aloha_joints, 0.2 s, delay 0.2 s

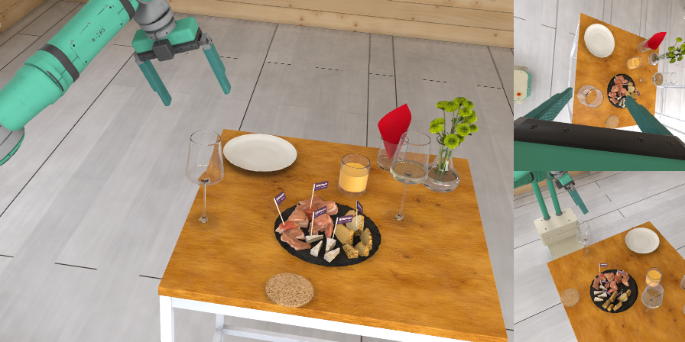R joints 56 105 -55 107 106 -94 151, 603 28 322, 36 26 -90, 93 -7 35, 128. Camera 890 -1246 947, -10 84 -53, 99 15 6
[0.970, 1.828, -0.954, 1.868, 1.846, -1.633, 2.633, 1.00]

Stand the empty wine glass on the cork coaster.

[0.948, 1.792, -0.936, 1.880, 1.806, -1.688, 2.091, 1.00]
